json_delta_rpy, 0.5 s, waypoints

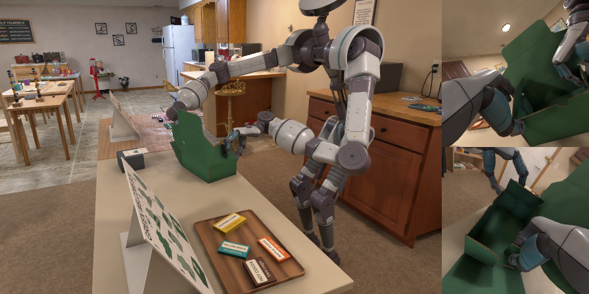R 775 -77 38, 1 0 -100, -8 100 0, 0, tips 25 47 153, 31 66 154, 6 59 150. L 631 94 103, 56 25 -79, -72 -33 -61, 61, tips 20 -17 153, 29 -98 154, 6 -98 154. Base. Camera 1126 1207 586, -35 -87 -35, -93 38 -2

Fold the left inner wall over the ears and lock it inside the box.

{"right": {"position": {"x": -0.3, "y": 1.2, "z": -13.7}, "rotation": {"roll": -0.1, "pitch": 0.6, "yaw": 0.6}, "thumb": {"thumb_x": -0.3, "thumb_y": 29.7, "thumb_z": -12.3}, "index": {"index_x": -1.7, "index_y": -17.0, "index_z": -7.5}, "middle": {"middle_x": 0.1, "middle_y": -2.0, "middle_z": -1.0}}, "left": {"position": {"x": 10.2, "y": -4.9, "z": -10.6}, "rotation": {"roll": -2.2, "pitch": 5.4, "yaw": -15.5}, "grip": 0.61, "thumb": {"thumb_x": 1.0, "thumb_y": 5.3, "thumb_z": 0.5}, "index": {"index_x": 1.0, "index_y": -6.9, "index_z": 0.5}, "middle": {"middle_x": 0.0, "middle_y": -3.5, "middle_z": 0.0}}}
